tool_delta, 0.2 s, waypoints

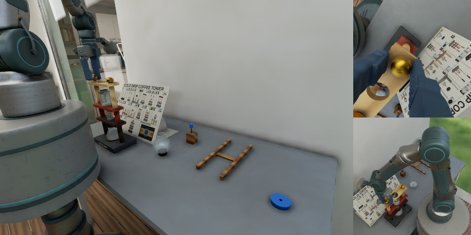R -405 86 911, 0 100 1, 35 -1 94, 38. Base. Camera 423, -3 34 94, 100 7 0

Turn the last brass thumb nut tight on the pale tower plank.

R509499500500501440500 B500500500
